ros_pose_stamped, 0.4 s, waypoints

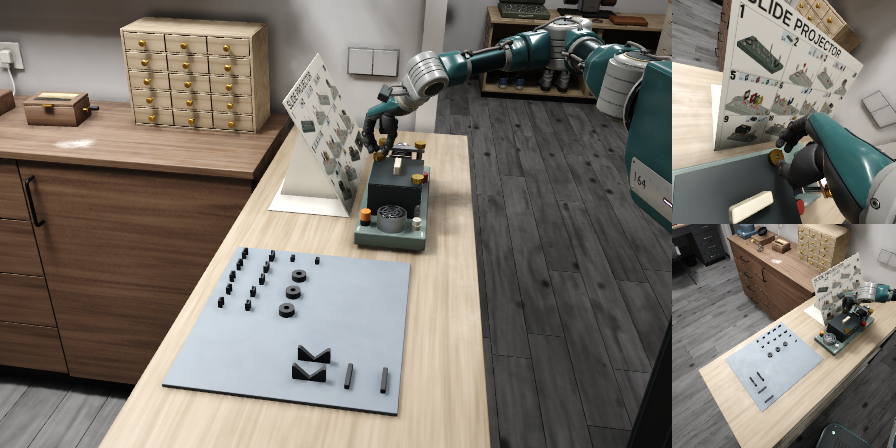R 408 -533 143, 1 0 -100, 56 -83 1, 16, tips 10 35 122, 24 65 124, 6 66 125, -10 41 62, -21 40 56. Base. Camera 672 782 695, -11 -87 -49, -99 12 2
pose: {position: {x: 0.4078, y: -0.5327, z: 0.1425}, orientation: {x: 0.956, y: 0.294, z: 0.006, w: 0.002}}
gripper: {position: 0.0156}
thumb: {thumb_x: 0.0101, thumb_y: 0.0347, thumb_z: 0.1222}
index: {index_x: 0.0244, index_y: 0.0647, index_z: 0.1245}
middle: {middle_x: 0.0059, middle_y: 0.0659, middle_z: 0.1245}
ring: {ring_x: -0.0100, ring_y: 0.0406, ring_z: 0.0619}
little: {little_x: -0.0214, little_y: 0.0396, little_z: 0.0559}
base: {forward: 0.0000, left: 0.0000, turn_left: 0.000}

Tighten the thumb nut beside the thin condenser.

pose: {position: {x: 0.4091, y: -0.5311, z: 0.1403}, orientation: {x: 0.956, y: 0.293, z: 0.006, w: 0.000}}
gripper: {position: 0.0369}
thumb: {thumb_x: 0.0157, thumb_y: 0.0213, thumb_z: 0.1251}
index: {index_x: 0.0238, index_y: 0.0718, index_z: 0.1252}
middle: {middle_x: 0.0060, middle_y: 0.0724, middle_z: 0.1256}
ring: {ring_x: -0.0100, ring_y: 0.0406, ring_z: 0.0639}
little: {little_x: -0.0214, little_y: 0.0395, little_z: 0.0579}
base: {forward: 0.0000, left: 0.0001, turn_left: 0.001}
